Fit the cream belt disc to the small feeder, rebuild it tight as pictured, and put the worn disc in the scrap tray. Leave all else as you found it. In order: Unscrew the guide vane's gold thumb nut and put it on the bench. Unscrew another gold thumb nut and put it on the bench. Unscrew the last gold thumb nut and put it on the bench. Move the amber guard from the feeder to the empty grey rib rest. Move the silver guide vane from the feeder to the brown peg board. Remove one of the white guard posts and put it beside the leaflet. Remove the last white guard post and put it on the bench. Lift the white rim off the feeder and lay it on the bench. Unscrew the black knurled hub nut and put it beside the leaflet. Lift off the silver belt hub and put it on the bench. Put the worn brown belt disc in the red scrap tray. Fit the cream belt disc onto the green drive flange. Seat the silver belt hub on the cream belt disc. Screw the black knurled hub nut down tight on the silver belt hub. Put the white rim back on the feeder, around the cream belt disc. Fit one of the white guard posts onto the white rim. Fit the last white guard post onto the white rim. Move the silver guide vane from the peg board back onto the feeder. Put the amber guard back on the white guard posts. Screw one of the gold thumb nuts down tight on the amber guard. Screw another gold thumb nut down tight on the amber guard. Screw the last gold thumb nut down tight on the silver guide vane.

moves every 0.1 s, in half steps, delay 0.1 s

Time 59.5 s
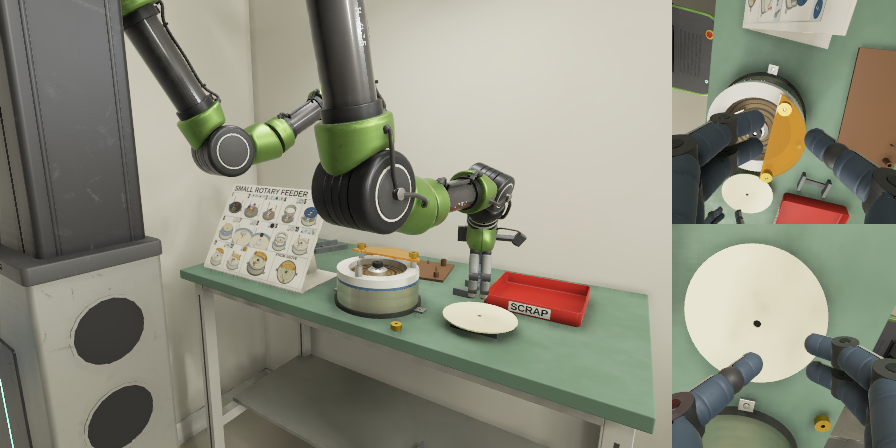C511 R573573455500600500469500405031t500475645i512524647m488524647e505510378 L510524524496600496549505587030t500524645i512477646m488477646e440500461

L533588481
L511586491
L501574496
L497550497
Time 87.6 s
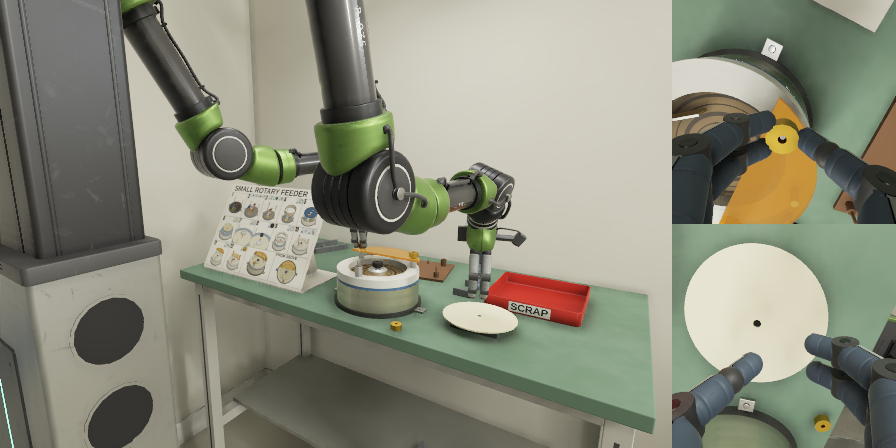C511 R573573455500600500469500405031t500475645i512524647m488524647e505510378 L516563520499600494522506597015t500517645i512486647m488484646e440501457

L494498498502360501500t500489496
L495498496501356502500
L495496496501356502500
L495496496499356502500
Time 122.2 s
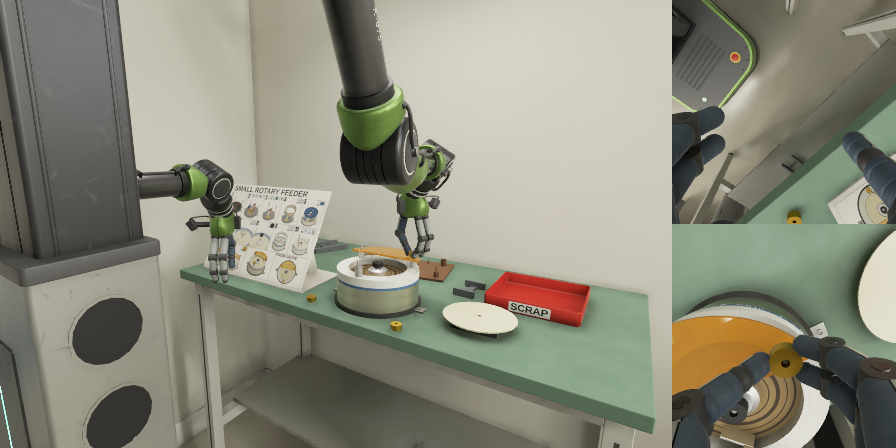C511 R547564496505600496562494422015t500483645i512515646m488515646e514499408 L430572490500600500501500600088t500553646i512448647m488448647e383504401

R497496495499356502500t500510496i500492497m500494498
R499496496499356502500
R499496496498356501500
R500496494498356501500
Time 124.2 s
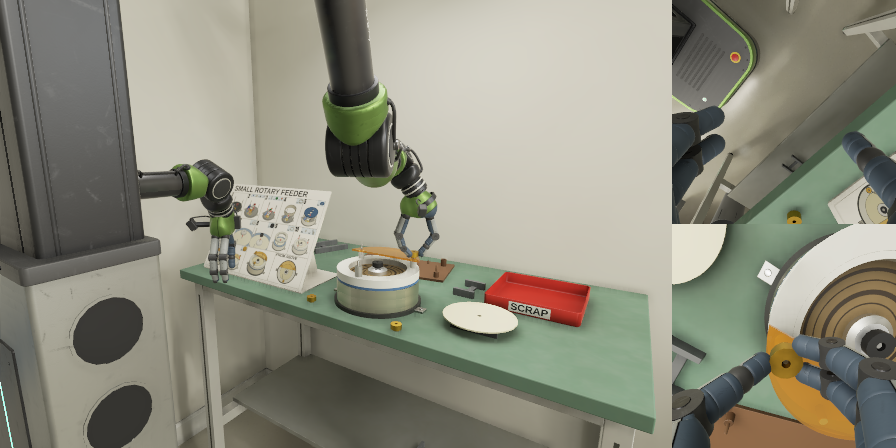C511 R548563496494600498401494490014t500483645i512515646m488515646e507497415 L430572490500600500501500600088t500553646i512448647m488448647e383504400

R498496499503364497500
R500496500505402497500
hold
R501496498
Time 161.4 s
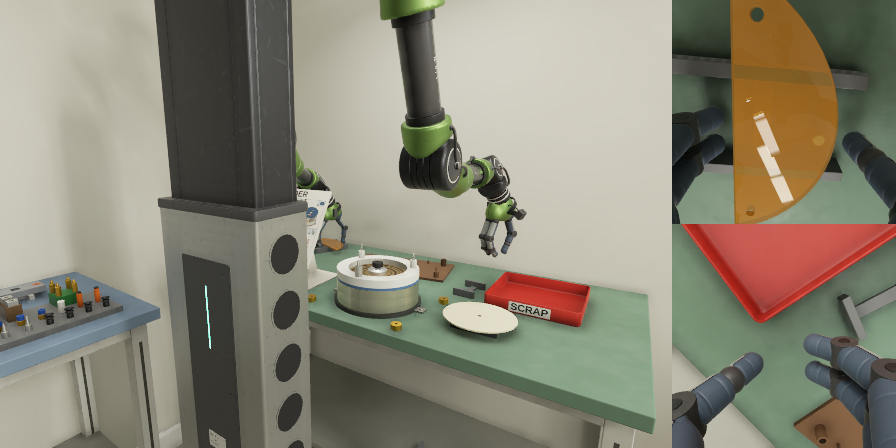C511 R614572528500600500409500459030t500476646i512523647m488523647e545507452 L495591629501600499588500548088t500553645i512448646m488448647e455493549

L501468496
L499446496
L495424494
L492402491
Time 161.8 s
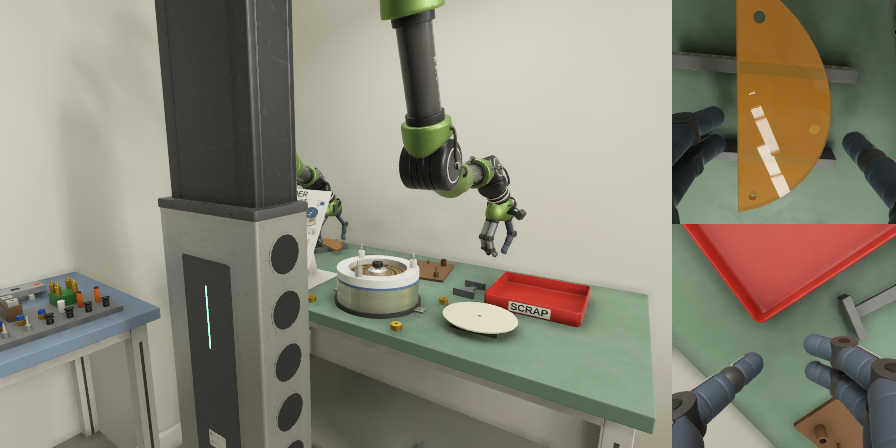C511 R614572528500600500409500459030t500476646i512523647m488523647e545507452 L495585629501600499588500548088t500553645i512448646m488448647e454495546

L489380486
L488364484499500502500
L488356484
L488354484
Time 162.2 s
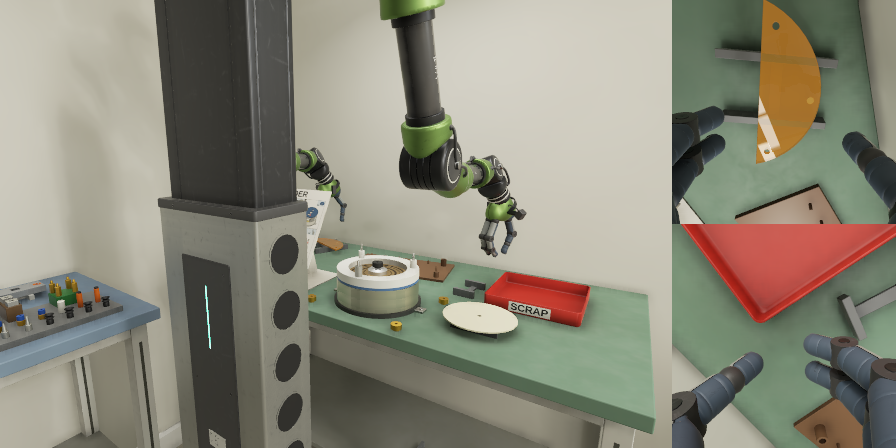C511 R614572527500600500409500459030t500476646i512523647m488523647e545507452 L494565627500600500588500548088t500553645i512448646m488448647e451501537

L486354483
L486354483500500500500
L486352483
L488352484
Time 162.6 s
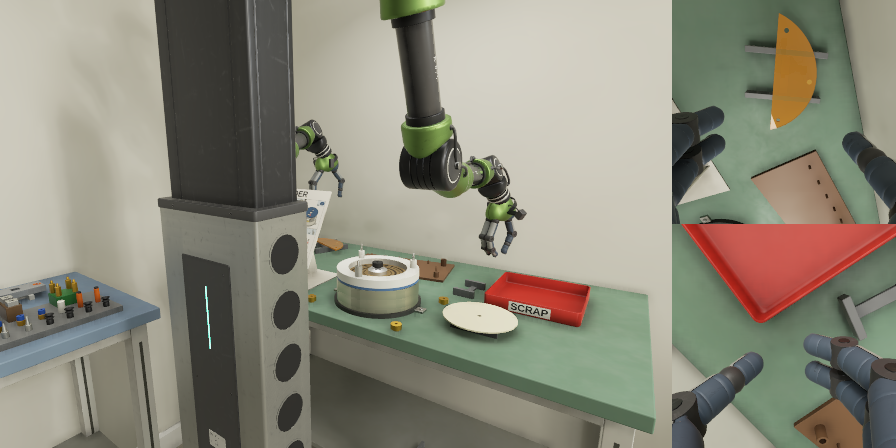C511 R614572528500600500409500459030t500476646i512523647m488523647e545507452 L492541625500600500588500548088t500553645i512448646m488448647e450502535

L488354484
L488366486
L489382486
L490412491
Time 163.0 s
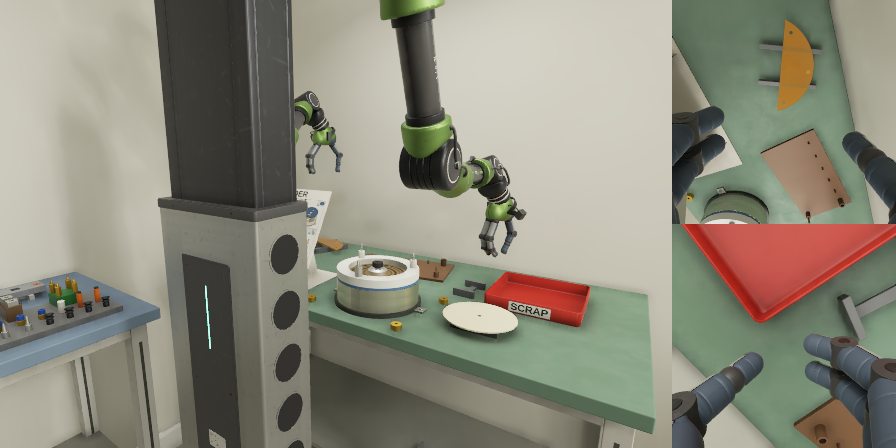C511 R614572528500600500409500459030t500476646i512523647m488523647e545507452 L490518622500600500588500548088t500553645i512448646m488448647e451500538

L495448494
hold
hold
hold
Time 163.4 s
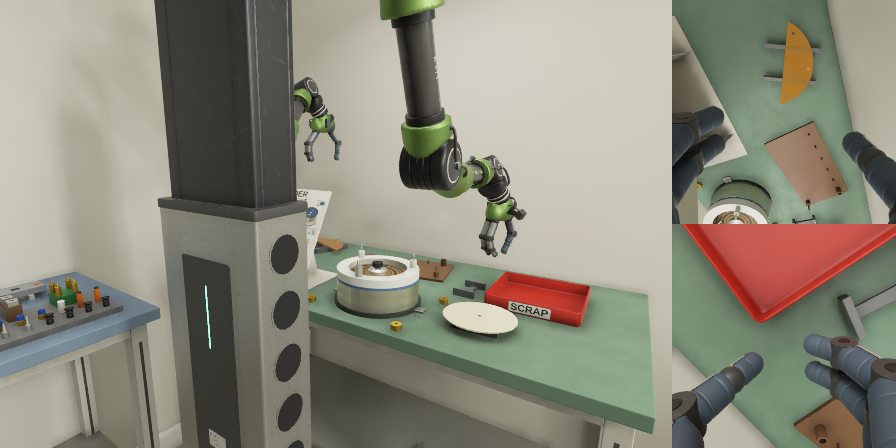C511 R614572528500600500409500459030t500476646i512523647m488523647e545507452 L489509622500600500588500548088t500553645i512448646m488448647e452498542

hold
B496500500
L499498498502500501500 B483499499
B467498499
B455497498
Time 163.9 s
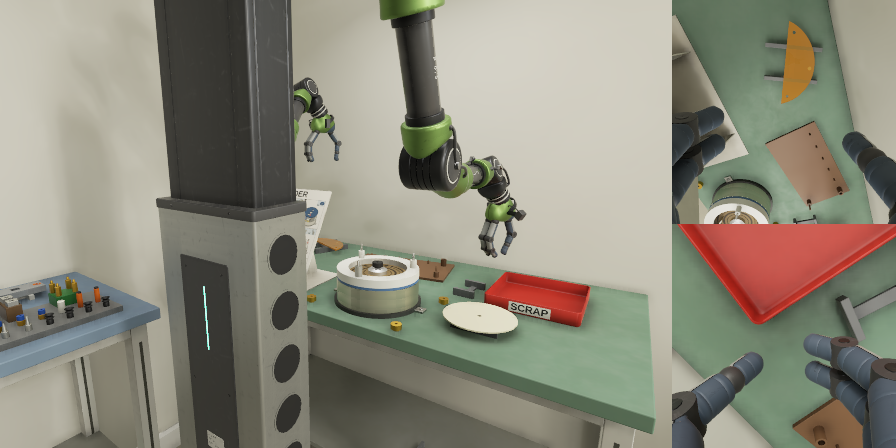C511 R613573526500600499409500459030t500476646i512523647m488523647e543507450 L489510621500600499588500548088t500553645i512448646m488448647e450498540

B452497498
B458498499
B473499500
hold
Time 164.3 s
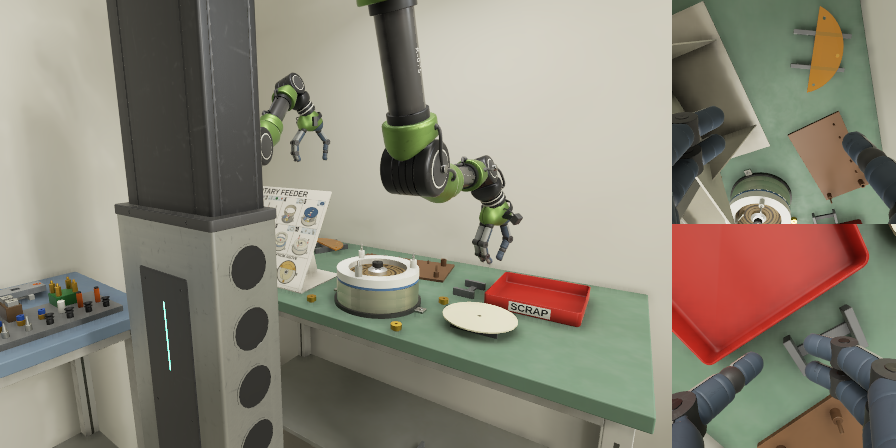C511 R602571507501600501409501459030t500476646i512523647m488523647e532507434 L477508602500600501588499548088t500553645i512448646m488448647e440498524

hold
hold
hold
hold
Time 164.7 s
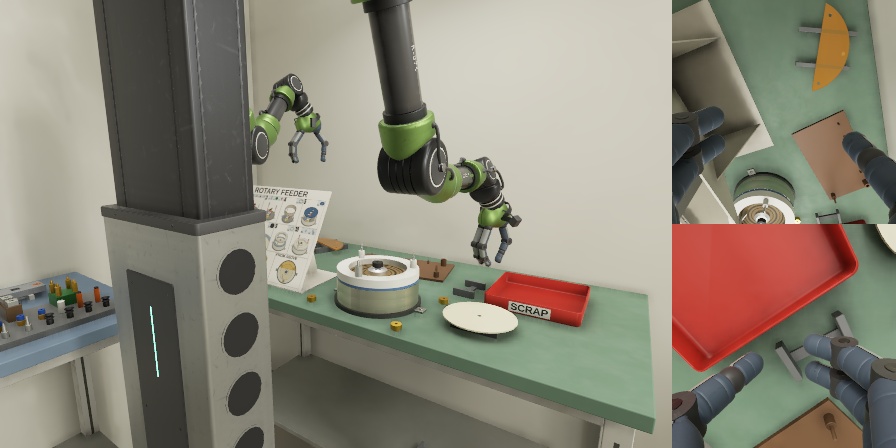C511 R602573508500600500409500459030t500476646i512523647m488523647e532507433 L478510603500600500588500548088t500553645i512448646m488448647e440498523

hold
hold
hold
hold
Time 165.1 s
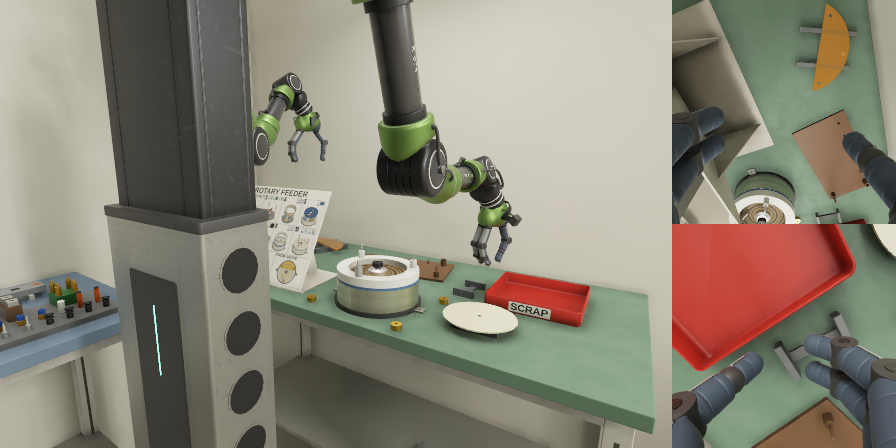C511 R601572506501600500409501459030t500476646i512523647m488523647e531507432 L476509601500600501588499548088t500553645i512448646m488448647e439498522

hold
hold
hold
hold
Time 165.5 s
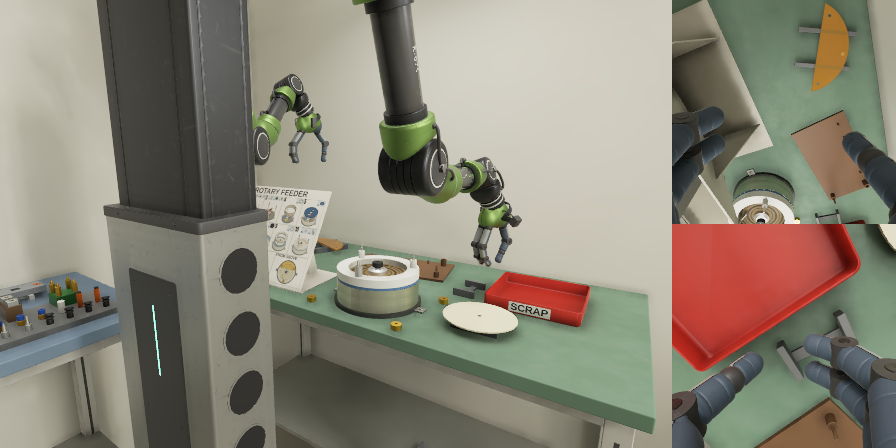C511 R602573508500600500409500459030t500476646i512523647m488523647e532507433 L478510603500600500588500548088t500553645i512448646m488448647e439498523

R493470494t500501500i500499500m500499500 L495496494t500493500i500507500m500507500
R489446495 Lt500487500i500513500m500512500
R463424491 Lt500487500i500513500m500512500
R431422479499500502500 Lt500488500i500512500m500512500
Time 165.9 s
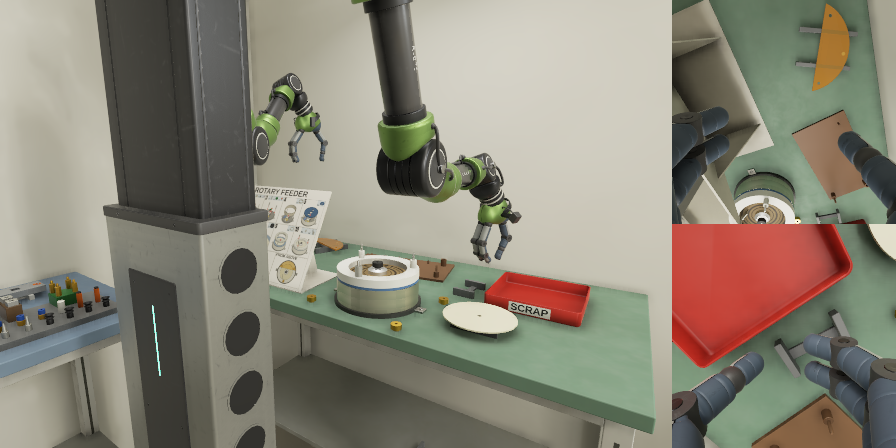C511 R601569507500600500409501459029t500476646i512522647m488522647e531507432 L477509602500600500588500548076t500547645i512454646m488454647e439498522

R391438467 Lt500488500i500512500m500512500
R365462457499502504500 Lt500488500i500512500m500512500
R347480452 Lt500488500i500512500m500512500
R343488453496502505500 Lt500499500i500501500m500501500
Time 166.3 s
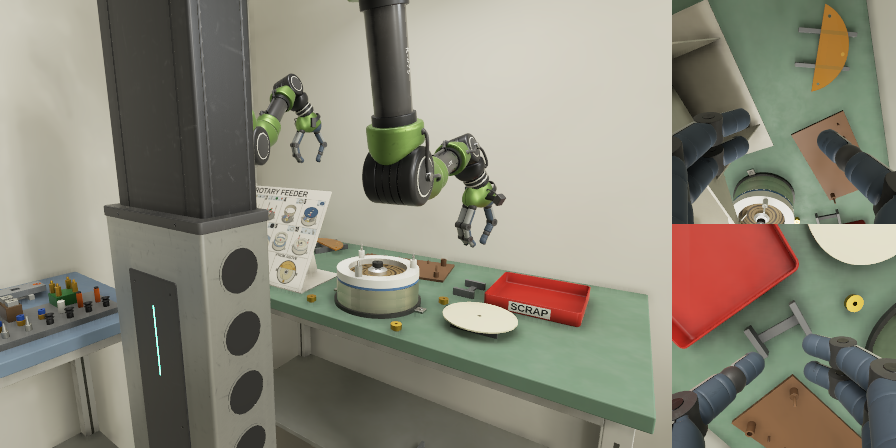C511 R586558503500600500409500459028t500477646i512522646m488522647e522510423 L477509602500600500588500548047t500532645i512469646m488468647e439498523

R343492453496502505500 Lt500493498i500505499m500505499
R345492453 Lt500496500i500505500m500505500
R343494453498502506500 Li500504500m500505500
R343492453498502506500 Lt500501501i500500501m500501500
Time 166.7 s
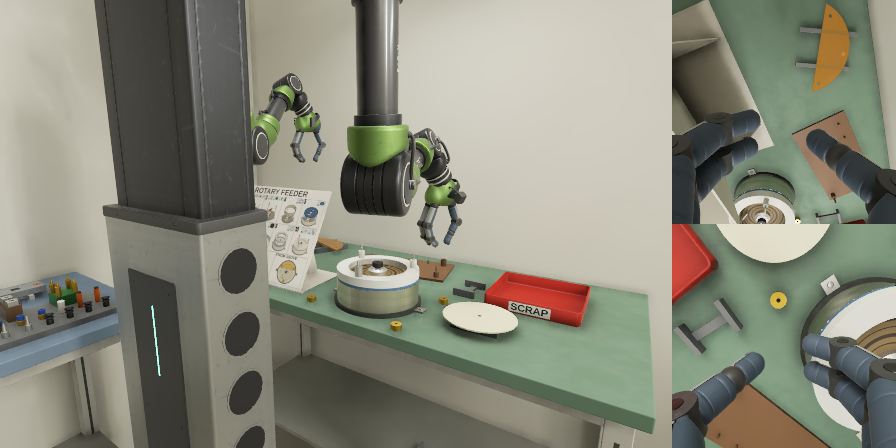C511 R560556495498600499408498461028t500477646i512522646m488522647e513512409 L477509602500600500588500548032t500524644i512476646m488475646e439498523

R341492452498502506500 Lt500494499i500505499m500505499
R343492451498502506500 Lt500499500i500502500m500502500
R345492452498502506500 Lt500495499i500504499m500504499
R353498454498502506500 Lt500502501i500499501m500500501
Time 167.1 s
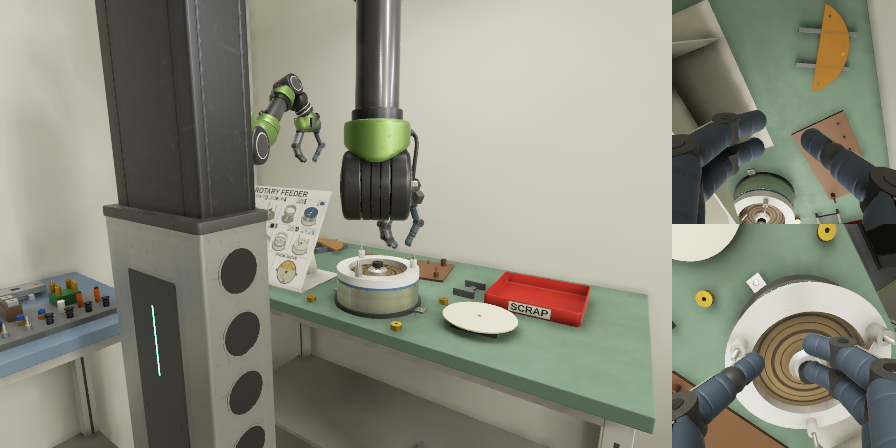C511 R534554487497600498408496462028t500477646i512522647m488522647e512511396 L477509602500600500588500548025t500521645i512479646m488479646e439498523

R385514466
R421532476
R460532486 Lt500501500
hold
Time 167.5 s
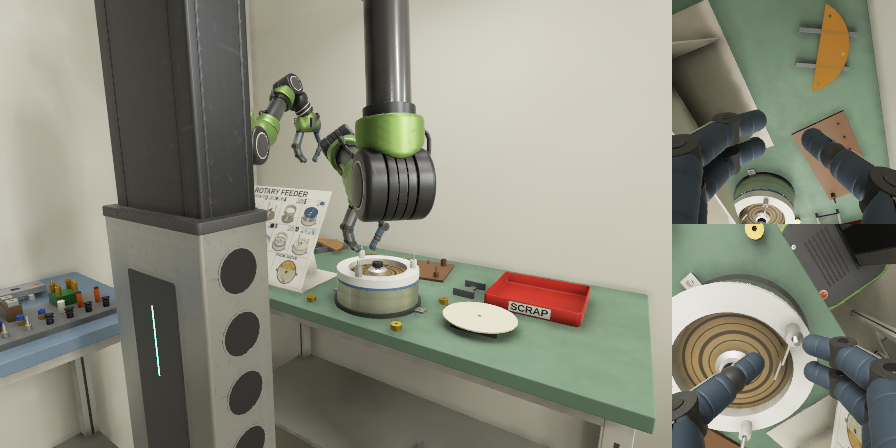C511 R514556481495600498408495462028t500477646i512522647m488522647e516510392 L477509602500600500588500548027t500522646i512478647m488479647e439498523

hold
hold
R499500498
hold
R498506499
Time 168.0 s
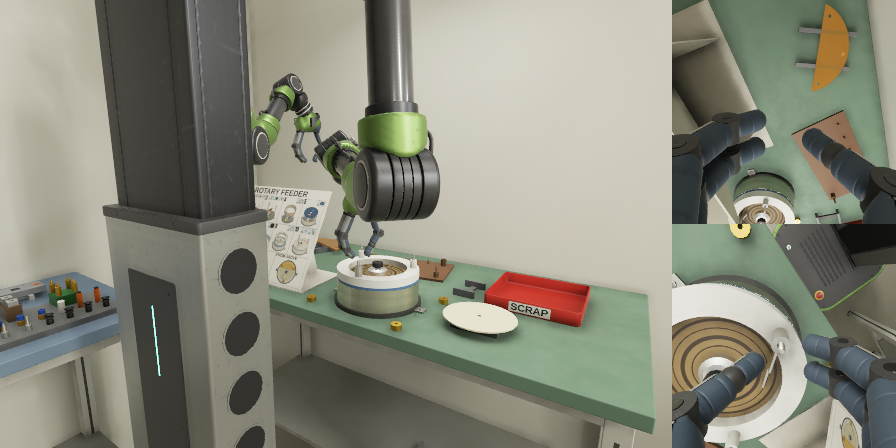C511 R511558480494600498408494462028t500477646i512522647m488522647e517510391 L477509602500600500588500548027t500522645i512478647m488479647e439498523

R500518500
R502528501499500502500
R502536501
R502538501
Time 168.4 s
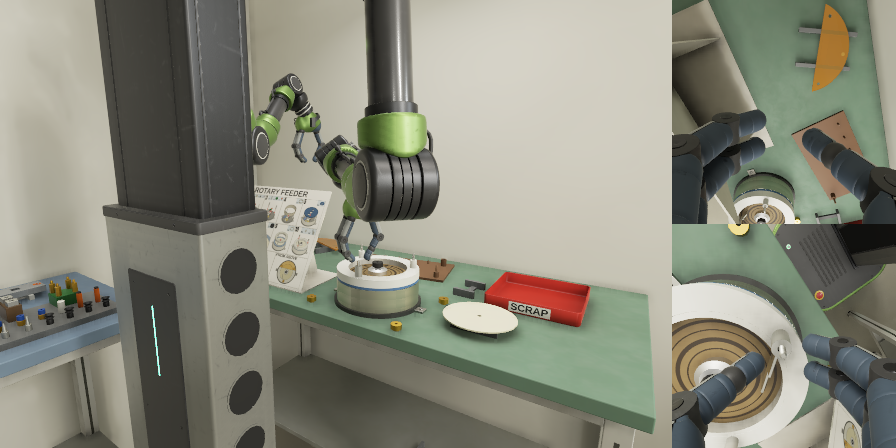C511 R511562481493600497408493462028t500477646i512522647m488522647e517510391 L477509602500600500588500548027t500522645i512478647m488479647e439498523

R500538500
R501530498
hold
hold
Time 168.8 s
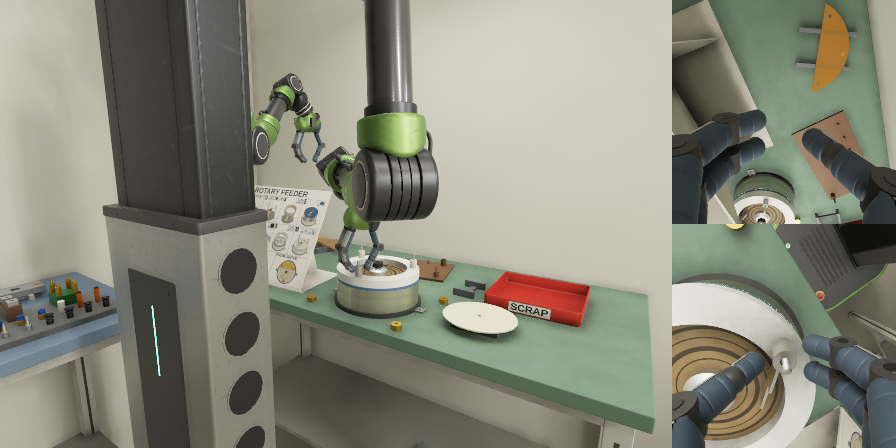C511 R512568481493600497408493462028t500477646i512522647m488522647e517510392 L477509602500600500588500548027t500522645i512478647m488479647e439498523

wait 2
Rt500506500i500495500m500494500
hold
Rt500506500i500495500m500494500
Rt500506500i500495500m500494500
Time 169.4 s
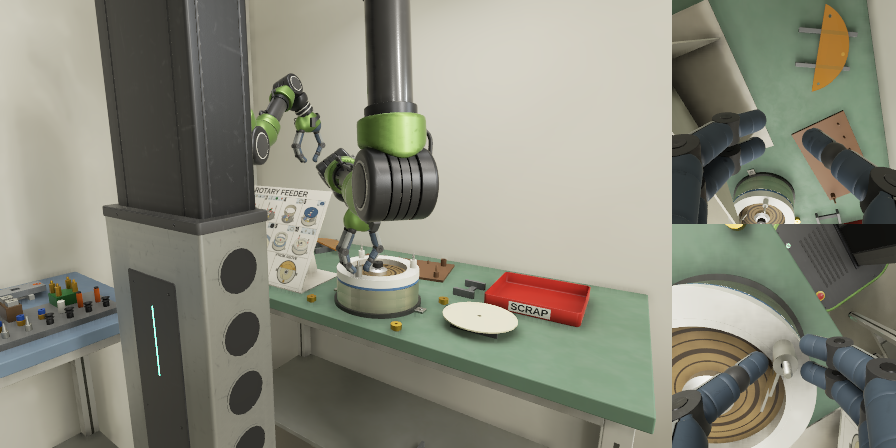C511 R512568481493600497408493462021t500481646i512519647m488518647e517510391 L477509602500600500588500548027t500522645i512478647m488479647e439498523

Rt500506500i500495500m500494500
Rt500506500i500495500m500494500
Rt500501499i500495500m500494499
Ri500495500m500499499
